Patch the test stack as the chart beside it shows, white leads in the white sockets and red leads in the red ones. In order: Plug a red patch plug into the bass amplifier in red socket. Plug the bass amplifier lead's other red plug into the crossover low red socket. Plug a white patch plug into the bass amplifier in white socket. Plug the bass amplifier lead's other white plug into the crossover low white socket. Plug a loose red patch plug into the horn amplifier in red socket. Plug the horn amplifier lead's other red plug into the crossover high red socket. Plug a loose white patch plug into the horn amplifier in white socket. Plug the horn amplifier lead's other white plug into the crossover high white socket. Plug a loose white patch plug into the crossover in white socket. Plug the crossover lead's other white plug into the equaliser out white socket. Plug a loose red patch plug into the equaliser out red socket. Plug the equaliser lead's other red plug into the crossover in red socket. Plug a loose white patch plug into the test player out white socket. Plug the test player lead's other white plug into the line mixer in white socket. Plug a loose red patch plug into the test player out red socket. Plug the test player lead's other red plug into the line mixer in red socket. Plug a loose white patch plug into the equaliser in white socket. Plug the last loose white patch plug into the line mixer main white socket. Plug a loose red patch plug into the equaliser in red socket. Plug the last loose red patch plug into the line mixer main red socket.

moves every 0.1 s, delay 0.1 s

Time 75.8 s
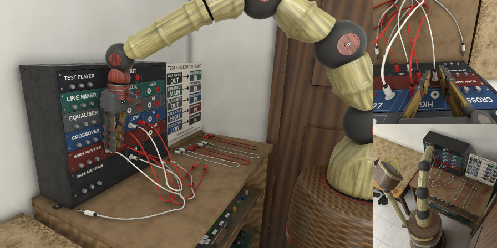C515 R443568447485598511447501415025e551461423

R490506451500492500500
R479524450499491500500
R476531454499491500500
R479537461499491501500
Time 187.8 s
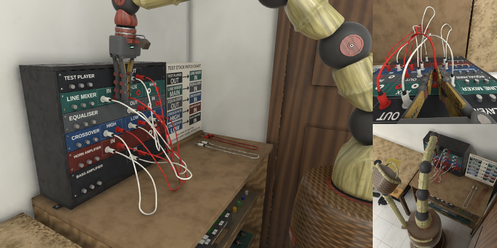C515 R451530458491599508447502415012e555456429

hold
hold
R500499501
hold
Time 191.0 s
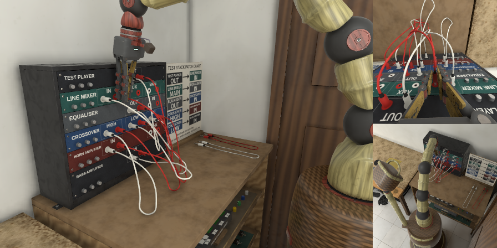C515 R451530458482598512447501415013e565449425

hold
hold
R498498503
R494497505
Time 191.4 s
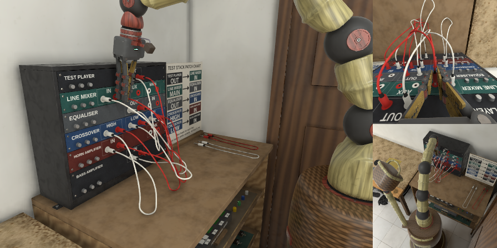C515 R451530458482598512447501415012e565449425

R490497507
R488497509
R487498509
R487498509
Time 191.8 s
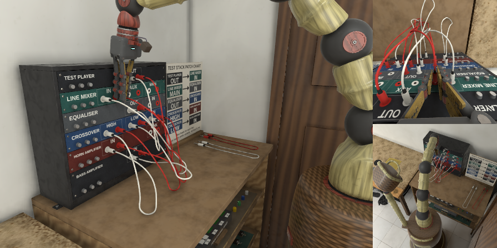C515 R449530459484598511447501415012e561452427

R490497507
hold
R493498505
R497499503
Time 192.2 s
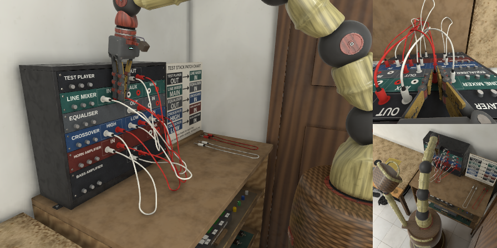C515 R448530460485598511447501415013e558454428

R499499502
hold
hold
R501498501
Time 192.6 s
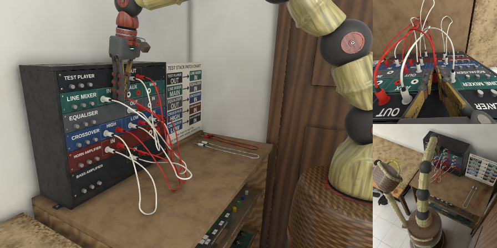C515 R448530460484598511447501415012e560453427

R503498499501500502512
hold
hold
hold
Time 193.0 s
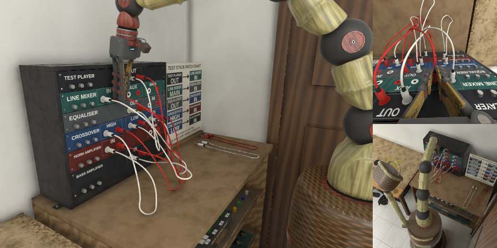C515 R448530460483598512447501415012e562452427

hold
hold
hold
R502498501
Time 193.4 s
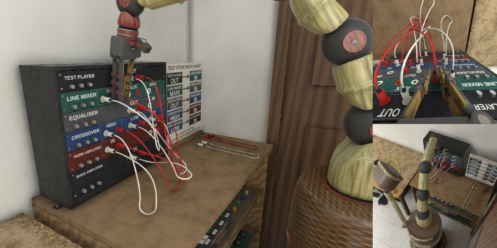C515 R448530460482598512447501415024e563451426

R502497500
R506491498
R512483496
R525476496
R538474498
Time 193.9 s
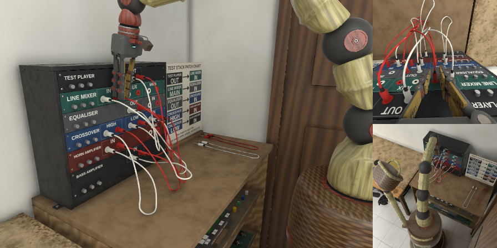C515 R450527459482598512447501415024e565449426

R551478506
R559482515499501500500
R563489523499501499500
R563492527
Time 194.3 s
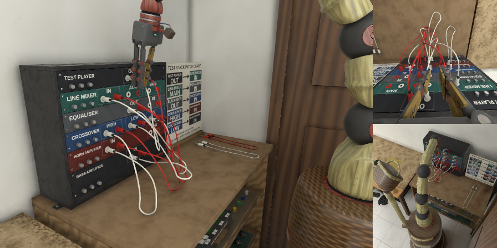C515 R468519460481597512447500415024e582440423

R561496531500501499500
R559499534
R556504538500501498500
R553507542
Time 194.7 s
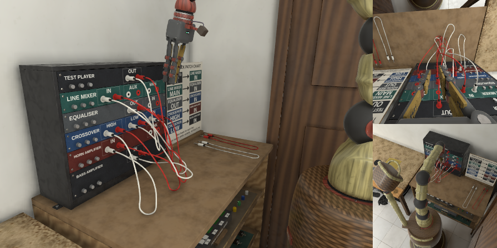C515 R493517472481597512446500416024e601435422

R548512546500501499500
R543516550500501499500
R537521552
R531524555500501499500
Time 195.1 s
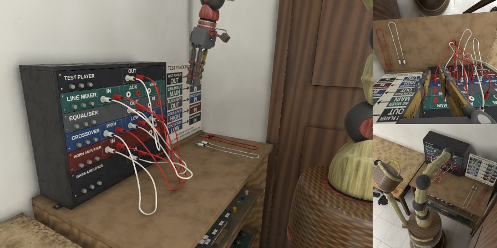C515 R512522490482598511445499416024e608434423

R525528556
R521532556501501499500
R515535556501501499500
R511537555
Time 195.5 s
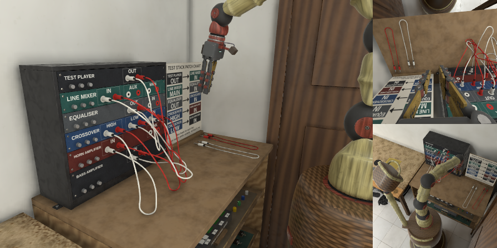C515 R522533512482598511445499417024e604437432

R507539554501501500500
R505542552
R502545549501501500500
R499546547
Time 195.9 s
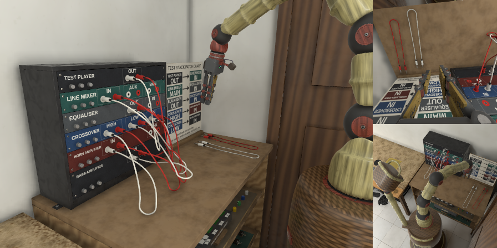C515 R526549533483598510444499417024e596444448

R498549544501501500500
R497552540
R498554533501501500500
R498553527
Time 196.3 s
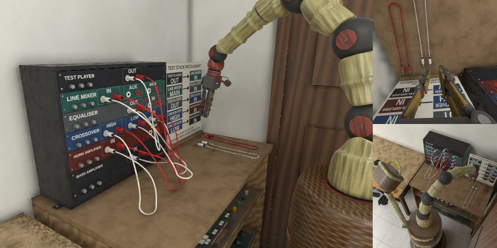C515 R525569552484598510443499418024e589455465

R499545518
R499536510
R499525504
R499518501
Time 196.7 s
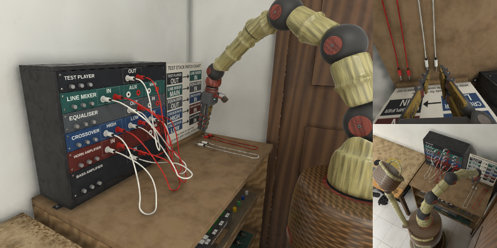C515 R524587560484598510443499418024e584466476

R500510500
hold
hold
hold
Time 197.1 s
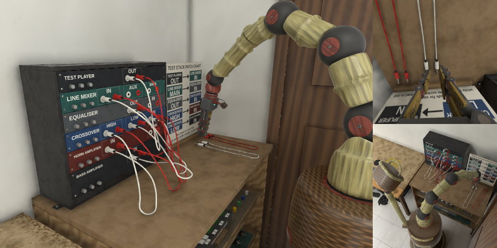C515 R524593561484598511442500418024e583468478

hold
hold
R500498497
R500498497
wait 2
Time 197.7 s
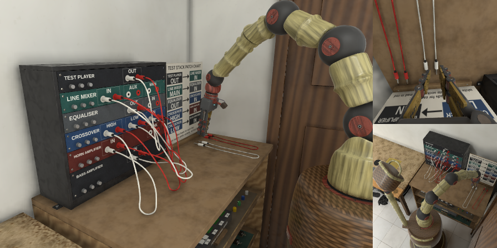C515 R524593560484598511442500418024e582468477

R501507497
R501516494500499499500
R502524493
R501524495
R502523496
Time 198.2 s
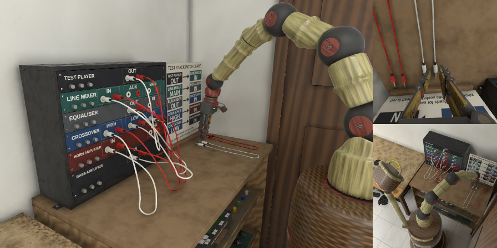C515 R524599559484598511443500418024e581470479

R501519498
R501512499
R501507499
hold
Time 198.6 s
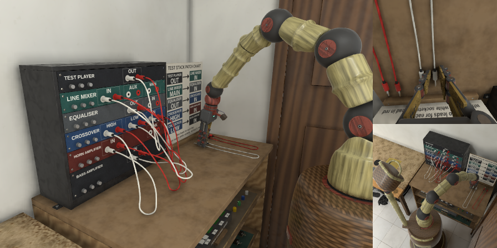C515 R524607558484598511443500418024e580474481

R501500499500499500500
hold
hold
R501500499501500500475
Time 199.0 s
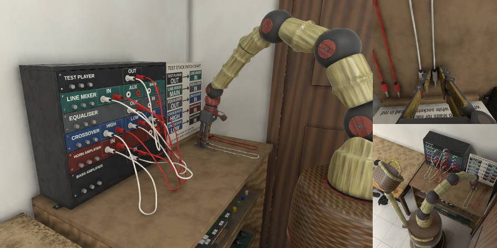C515 R524608558484598510444500417024e579475481

hold
hold
hold
hold
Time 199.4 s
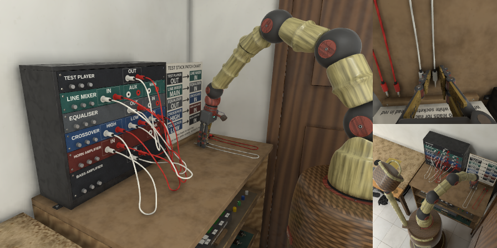C515 R524608558484598511444500417024e579475481

hold
hold
hold
hold
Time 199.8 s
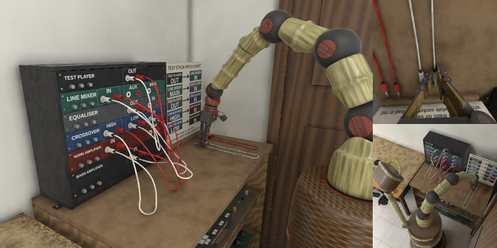C515 R524608558484598511444500417013e579475481

R501499499500500500500
R501498499
R501489498
R501477497
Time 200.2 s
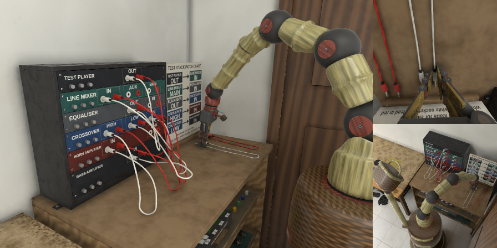C515 R524608558484598511444500417012e579475481

R499460491500500501500
R497450482498499501500
R493446472498499501500
R491449464497499501500
